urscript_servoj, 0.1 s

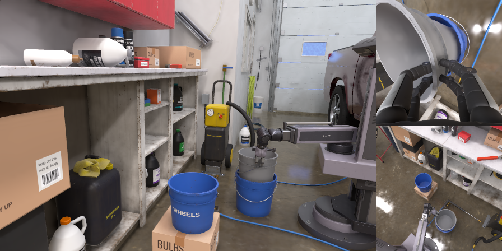R joints -31 2 32 -29 -99 -73, 517 141 415, 10 -49 -86, -17 85 -50, 1, tips 18 -9 146, 18 8 146, -18 5 146, -18 -11 147. Torso joints 297. Camera 344 1792 1004, 37 -90 -22, -92 -39 2
servoj([-0.5376, 0.002, 0.032, -0.5054, -1.7358, -1.2795])
rq_move(252)
set_thumb([0.018, -0.009, 0.146])
set_index([0.018, 0.008, 0.146])
set_middle([-0.018, 0.005, 0.146])
set_ring([-0.018, -0.011, 0.147])
set_torso([0.297])

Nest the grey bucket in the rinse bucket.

servoj([-0.5391, 0.002, 0.033, -0.5116, -1.7382, -1.2789])
rq_move(255)
set_thumb([0.019, 0.016, 0.130])
set_index([0.017, -0.030, 0.119])
set_middle([-0.020, -0.027, 0.125])
set_ring([-0.019, 0.028, 0.120])
set_torso([0.270])
